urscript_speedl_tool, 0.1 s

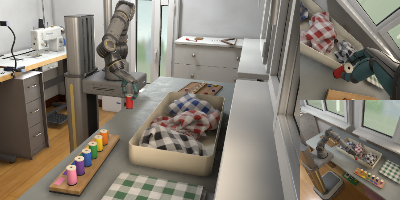R -75 396 1202, 1 100 -1, 84 -1 -55, 22, tips 13 21 104, 20 56 105, 5 56 105. Base. Camera 580, 1 32 95, 100 -2 0

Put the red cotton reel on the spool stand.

speedl(in_tool([-0.198, -0.079, 0.101, -0.07, 0.01, 0.16]), a=5)
rq_move(230)
set_thumb([0.000, 0.000, 0.000])
set_index([0.000, 0.000, 0.000])
set_middle([0.000, 0.000, 0.000])
set_base([0.000, 0.000, 0.00])
